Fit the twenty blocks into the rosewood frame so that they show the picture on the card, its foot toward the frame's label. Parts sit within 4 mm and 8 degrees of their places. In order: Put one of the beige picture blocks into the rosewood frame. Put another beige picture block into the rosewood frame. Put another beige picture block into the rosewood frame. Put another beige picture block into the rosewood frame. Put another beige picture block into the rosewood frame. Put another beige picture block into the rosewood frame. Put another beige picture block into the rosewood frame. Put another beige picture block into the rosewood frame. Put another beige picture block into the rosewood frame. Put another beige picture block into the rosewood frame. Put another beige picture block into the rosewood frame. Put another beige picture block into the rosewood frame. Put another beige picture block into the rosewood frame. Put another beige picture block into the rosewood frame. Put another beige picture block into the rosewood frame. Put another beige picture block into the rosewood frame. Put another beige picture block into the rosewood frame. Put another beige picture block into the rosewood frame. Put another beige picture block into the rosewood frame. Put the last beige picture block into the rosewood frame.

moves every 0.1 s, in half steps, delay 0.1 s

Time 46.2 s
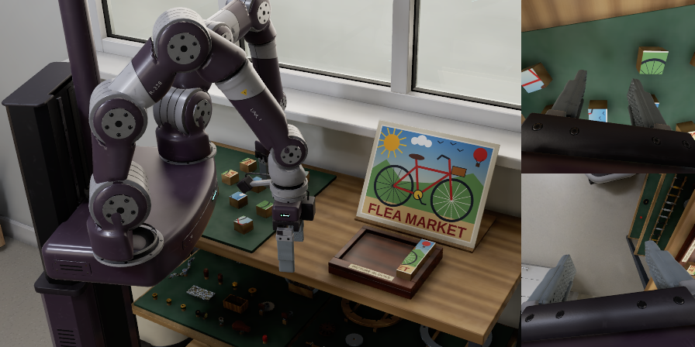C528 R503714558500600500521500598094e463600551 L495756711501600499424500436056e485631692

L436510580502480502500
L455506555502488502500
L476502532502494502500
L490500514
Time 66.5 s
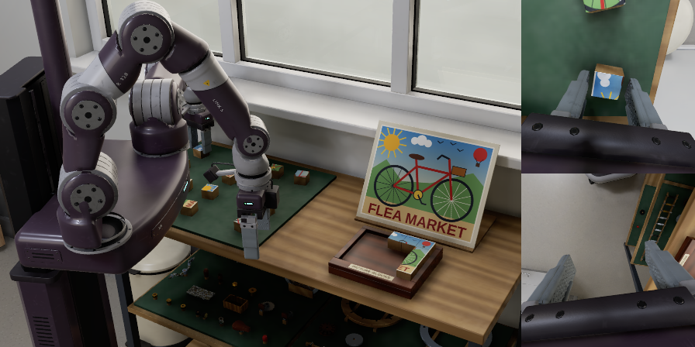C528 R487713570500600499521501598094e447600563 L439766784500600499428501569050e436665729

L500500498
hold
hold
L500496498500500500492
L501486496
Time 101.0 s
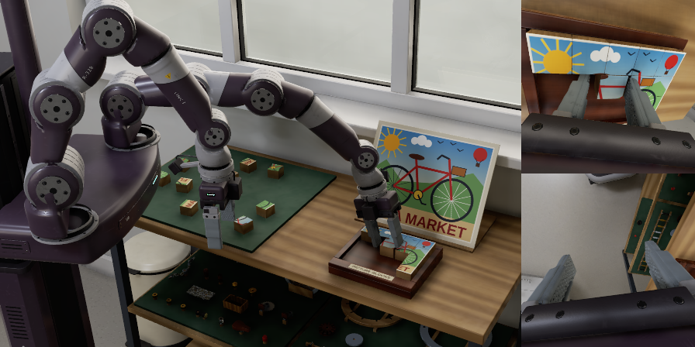C528 R468713580500600500521500598094e429599574 L563762636525595484580470448048e493666652

L500498498
L505496495
L509494493
L511494490
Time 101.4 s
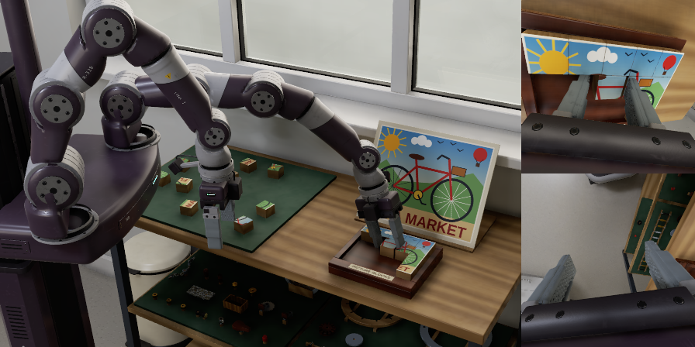C528 R468713580500600500521500598094e429599574 L564762635525595484580470447048e493667651

L509496493
hold
L500498498
hold
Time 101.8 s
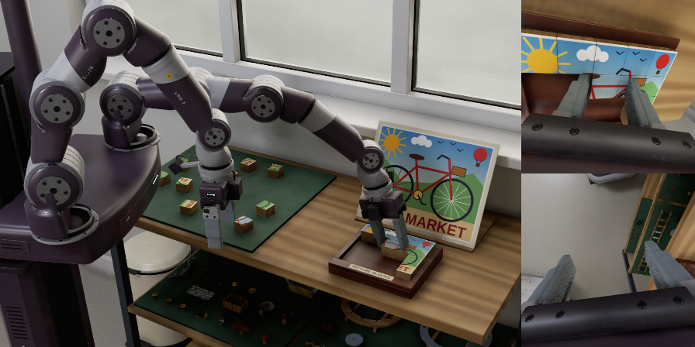C528 R469714580500600500521500598094e429599574 L566762634525595484580470447048e493669651

hold
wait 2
L494484501
L490472503500498500500
L481462509503496504500
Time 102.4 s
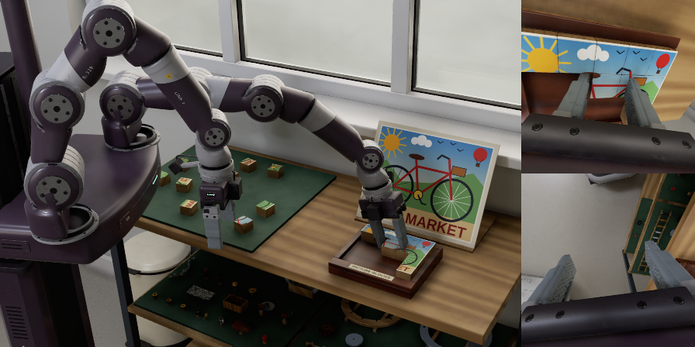C528 R469714580500600500521500598094e429599574 L565761634525595484580470448048e493668651

L468460515506492511508
L443472524509484521500
L416490536512474527500
L393496545512464529500
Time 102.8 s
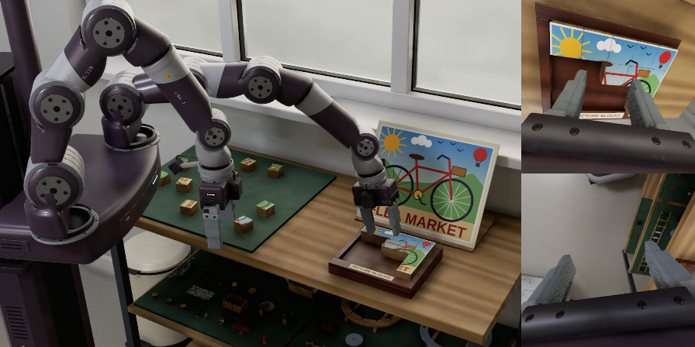C528 R468713580500600500521500598094e429599574 L558754638518598489585478453056e492656651

L378496552512454527500
L374498552509446521500
L372498552504440514500
L374498552503438506500
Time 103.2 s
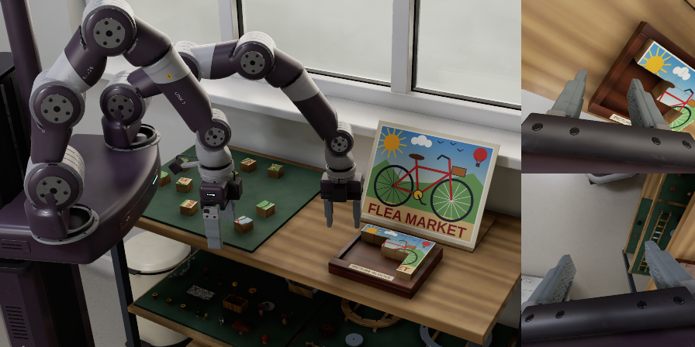C528 R469714580500600500521500598094e429599574 L534754648503600499599497483056e488643653

L374498552503436504500
Re500500500 L376500552501436504500e481460535
L378504550500440502500
L391506544500450502500
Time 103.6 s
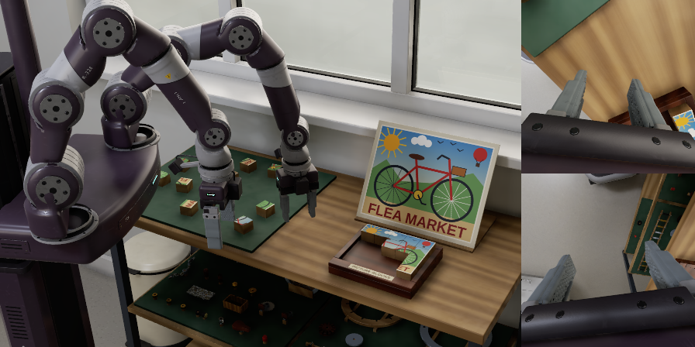C528 R468713580500600500521500598094e429599574 L507754660501600500595499531056e482631660

L405508540500460502500
Re502500500 L412508537500464502500e460502534
Re504500499 L418508532500470502500e433508528
Re504500499 L427506526500476502500e432508522
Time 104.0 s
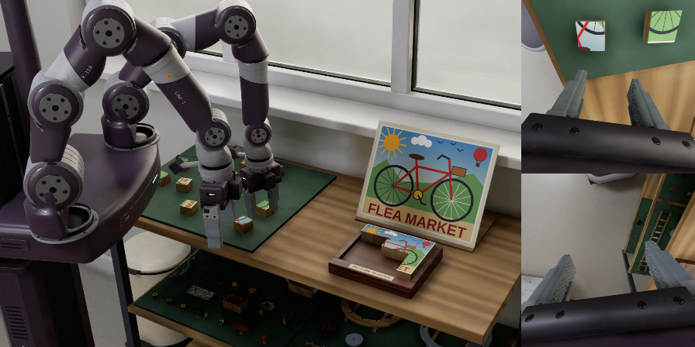C528 R469713580500600500521500598094e429599574 L486756669501600500580499560056e476629668

Re504500499 L452502517500484502500e456506514
Re504500499 L475502510500492502500e477504507
L490500503
hold
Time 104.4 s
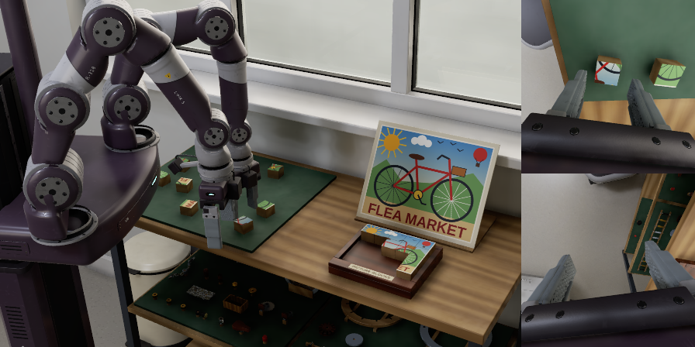C528 R468713580500600500521500598094e429599574 L475757674500600500571500570056e466631672

hold
hold
Re502500500 L498516498e492518497
Re502500502 L500532498e495536497
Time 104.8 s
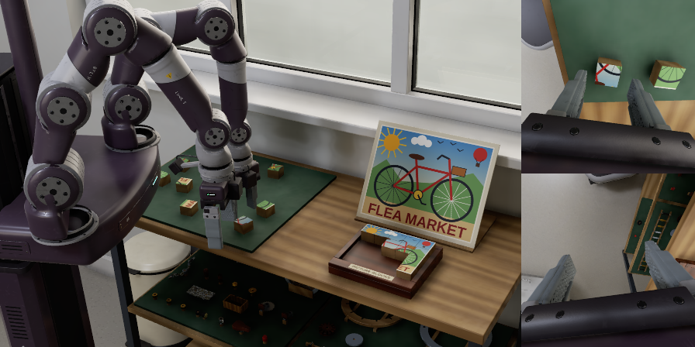C528 R469714580500600500521500598094e429599574 L475757674500600500571500570056e466631672

Re502500500 L500536498e502538500
Re502500500 L498534500500498498494e502536500
L498522500
L498508498500500500479
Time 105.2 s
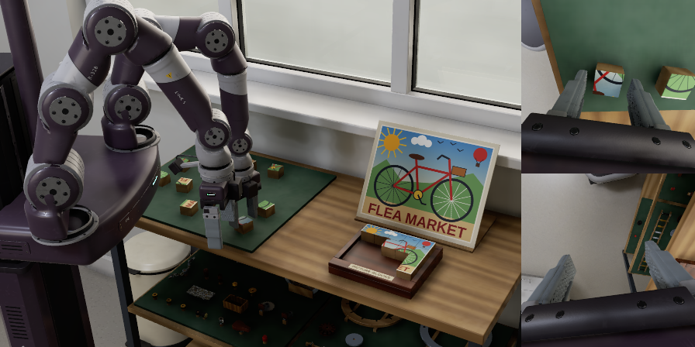C528 R469714580500600500521500598094e430599574 L475765674500600500571500570050e465639672

hold
hold
hold
L500496500500500498492
L502486498500498498500
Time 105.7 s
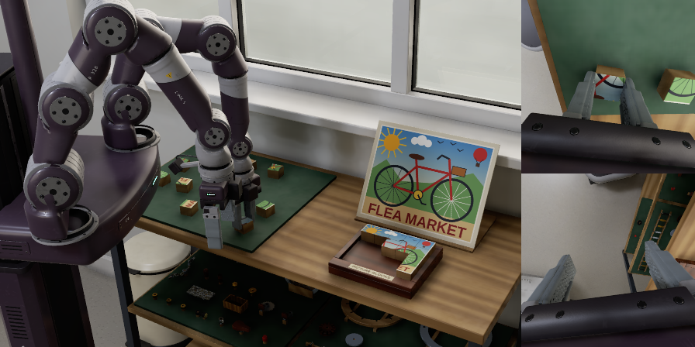C528 R469713580500600499521500598094e430599574 L475767674500600500571500570035e466640672

L507470495500494500500
L530446486500480502500
L561430473500464500500
L589440461500444500500
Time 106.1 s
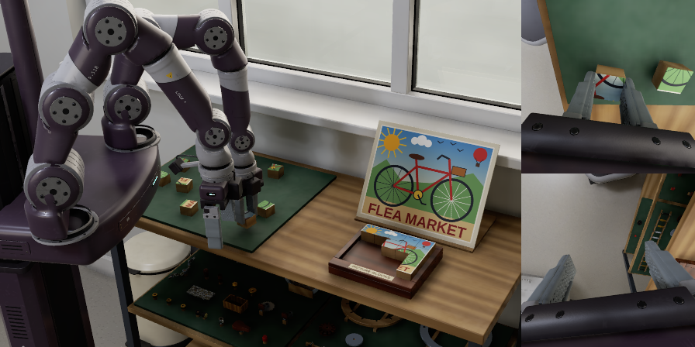C528 R469713580500600499521501598094e430599574 L479760673500600500566500575035e465634670

L612462452500426500500
L622482446500418500500
L626494446498414498500
L624500448495414497500
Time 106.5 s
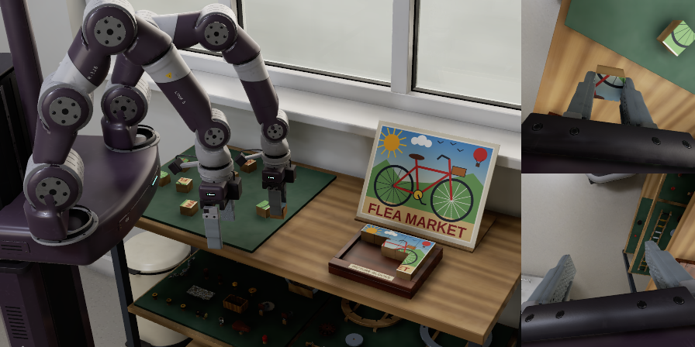C528 R468713580500600499521501598094e430599574 L502751663499600501520499598035e470631661

L624502446493412493500
L625504444488412486500
L627506444481416478500
L622504446475424477500
